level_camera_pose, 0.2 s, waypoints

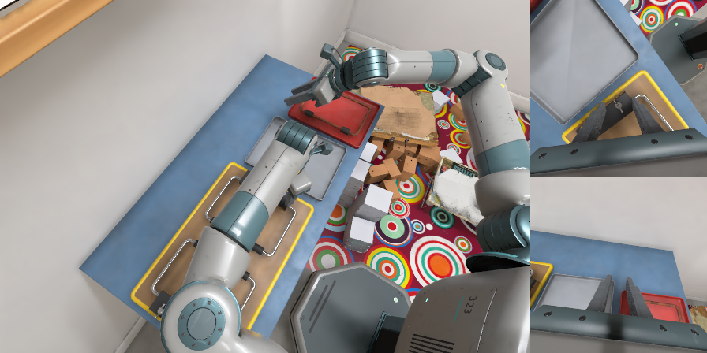R 101 607 567, -58 74 35, 51 0 86, 34. L 71 683 279, 0 100 0, 47 0 -88, 60. Camera 735, 2 90 43, 100 -3 0
R525652392442574535551500586034 L518671320500600500547500412060

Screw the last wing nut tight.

R525652392442574535551500586035 L518669320500600500547500412060
